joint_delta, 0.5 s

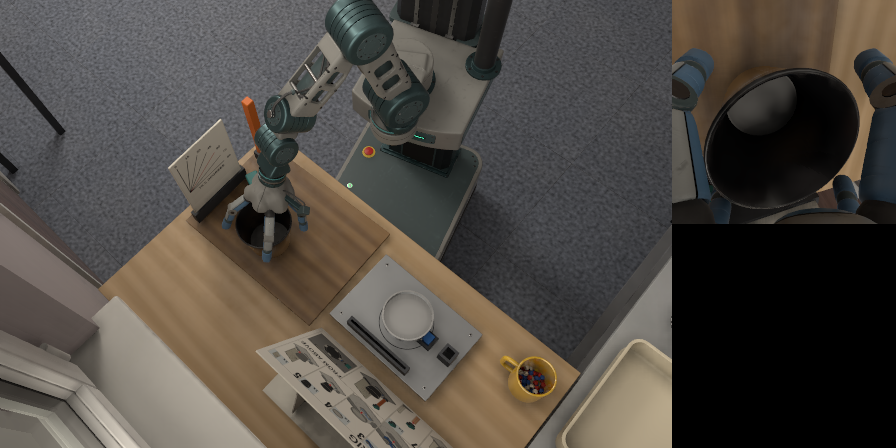R joints -16 50 11 132 -7 18 27, 548 -129 96, 33 -8 -94, 49 -84 24, 160, tips 0 -90 157, 90 0 158, 0 89 157, -90 0 158. Torso joints 588. Base. Camera 967 345 1405, -34 -23 -91, -46 89 -5

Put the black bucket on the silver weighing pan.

R500500508505501487499490t500505500i495500500m500494500r504500500 B500500500
